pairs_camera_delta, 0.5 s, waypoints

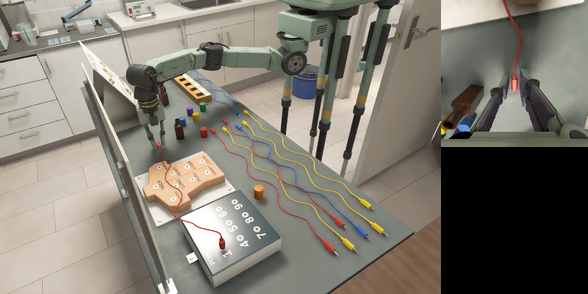R -221 -20 1009, 7 80 60, -94 25 -23, 20. Base. Camera 611, -7 -79 -60

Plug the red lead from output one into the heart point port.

position x=+1 y=+12 z=+9 rotation rx=-0.1 ry=-0.1 rz=+0.0
